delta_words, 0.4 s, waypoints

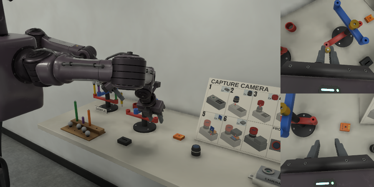R 57 520 1141, 25 85 46, 88 0 -48, 42. L -110 487 1348, 56 82 14, 25 0 -97, 11. Base. Camera 1483, -1 33 94, 100 3 0

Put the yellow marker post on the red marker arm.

R right 0 L right 22 down 4 away 6 close 11 B500500500
